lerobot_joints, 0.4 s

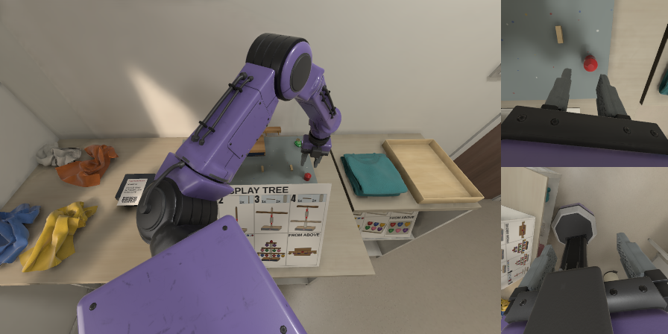R joints 170 35 35 119 -9 -91 72, 385 -178 391, 0 0 -100, 0 -100 0, 94. L joints 125 15 -3 83 2 -48 -126, 555 357 113, 0 0 -100, 74 -68 0, 39. Torso joints 800. Base. Head 57 52. Camera 91 63 710, 34 52 -78, 84 -54 0
{"right_j1.pos": 169.7, "right_j2.pos": 35.1, "right_j3.pos": 34.9, "right_j4.pos": 118.7, "right_j5.pos": -8.5, "right_j6.pos": -91.4, "right_j7.pos": 72.0, "right_grip.pos": 100, "left_j1.pos": 125.5, "left_j2.pos": 15.4, "left_j3.pos": -2.7, "left_j4.pos": 83.4, "left_j5.pos": 2.4, "left_j6.pos": -48.4, "left_j7.pos": -126.3, "left_grip.pos": 42, "t1.pos": 799.9, "forward.pos": 0.0, "left.pos": 0.0, "turn_left.pos": 0.0, "pan.pos": 57.3, "tilt.pos": 51.5}

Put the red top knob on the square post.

{"right_j1.pos": 169.8, "right_j2.pos": 35.1, "right_j3.pos": 34.9, "right_j4.pos": 118.8, "right_j5.pos": -8.5, "right_j6.pos": -91.4, "right_j7.pos": 72.0, "right_grip.pos": 100, "left_j1.pos": 119.9, "left_j2.pos": 15.0, "left_j3.pos": -0.3, "left_j4.pos": 80.1, "left_j5.pos": 0.8, "left_j6.pos": -45.7, "left_j7.pos": -128.4, "left_grip.pos": 42, "t1.pos": 799.9, "forward.pos": 0.0, "left.pos": 0.0, "turn_left.pos": 0.0, "pan.pos": 57.3, "tilt.pos": 51.5}
